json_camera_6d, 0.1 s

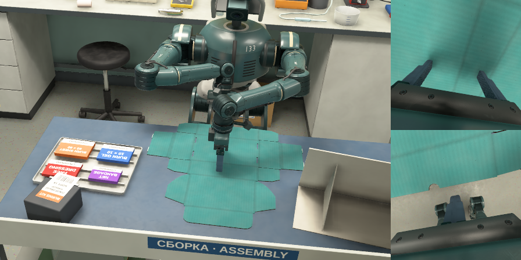R 95 -30 1822, -7 96 27, -99 -9 6, 0. L 85 96 1605, -3 83 56, -10 56 -82, 100. Base. Camera 1013, 3 -82 -57
{"right": {"position": [0.095, -0.030, 1.822], "rotation": [-0.081, 0.264, -0.961, -0.994, -0.087, 0.060], "gripper": 0.000}, "left": {"position": [0.085, 0.096, 1.605], "rotation": [0.994, 0.084, -0.066, -0.102, 0.558, -0.823], "gripper": 0.100}, "base": [0.000, 0.000, 0.000]}

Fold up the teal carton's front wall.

{"right": {"position": [0.098, -0.028, 1.821], "rotation": [-0.089, 0.264, -0.960, -0.994, -0.092, 0.067], "gripper": 0.000}, "left": {"position": [0.085, 0.099, 1.607], "rotation": [0.994, 0.083, -0.066, -0.101, 0.556, -0.825], "gripper": 0.100}, "base": [0.000, 0.000, 0.000]}
